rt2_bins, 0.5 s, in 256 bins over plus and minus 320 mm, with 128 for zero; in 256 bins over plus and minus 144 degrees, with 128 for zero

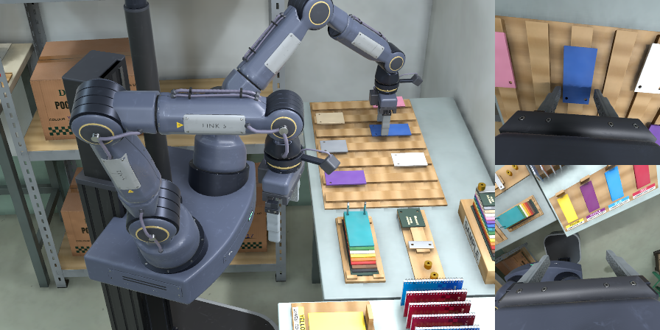R 358 -225 313, 0 0 -100, 0 -100 0, 110. L 418 557 24, 0 0 -100, 34 -94 0, 64. Base. Camera 651 -1148 1170, -29 74 -61, 94 34 -4

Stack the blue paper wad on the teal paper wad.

0 128 128 128 128 128 128 0 128 128 124 128 128 128 147 128 128 128
